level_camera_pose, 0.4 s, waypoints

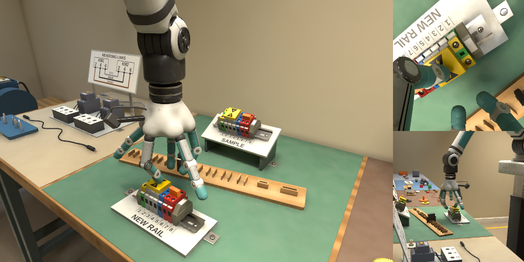R -57 289 453, -1 100 -2, 60 2 80, 41, tips 0 -28 147, 113 -36 129, 17 24 147, -17 23 147, -109 -35 133. Camera 1220, 0 41 91, 100 1 0
R486572363499600498560502580041t500500500i500500500m500500500r500500500l500500500

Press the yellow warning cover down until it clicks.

R486570363500600500560500580044t500496503r499500500l496499496
